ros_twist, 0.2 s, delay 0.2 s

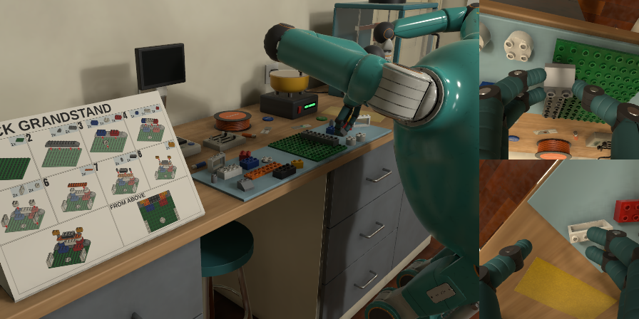R 402 -310 103, -1 0 -100, 66 75 -1, 57, tips 0 -38 146, 12 37 146, -12 36 147. L 374 -37 73, 31 3 -95, -14 99 -1, 25, tips 0 21 145, 12 -21 146, -12 -21 146. Base. Camera -320 1129 494, 65 -67 -37, -72 -70 0

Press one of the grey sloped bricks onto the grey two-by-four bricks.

right_twist: {linear: {x: 0.000, y: 0.000, z: 0.000}, angular: {x: 0.00, y: 0.00, z: 0.00}}
right_gripper: {position: 0.058}
right_thumb: {thumb_x: 0.000, thumb_y: 0.000, thumb_z: 0.000}
right_index: {index_x: 0.000, index_y: 0.000, index_z: 0.000}
right_middle: {middle_x: 0.000, middle_y: 0.000, middle_z: 0.000}
left_twist: {linear: {x: -0.002, y: 0.002, z: -0.004}, angular: {x: 0.00, y: -0.01, z: -0.05}}
left_gripper: {position: 0.011}
left_thumb: {thumb_x: 0.000, thumb_y: 0.000, thumb_z: 0.000}
left_index: {index_x: 0.000, index_y: 0.000, index_z: 0.000}
left_middle: {middle_x: 0.000, middle_y: 0.000, middle_z: 0.000}
cmd_vel: {linear: {x: 0.000, y: 0.000}, angular: {z: 0.00}}
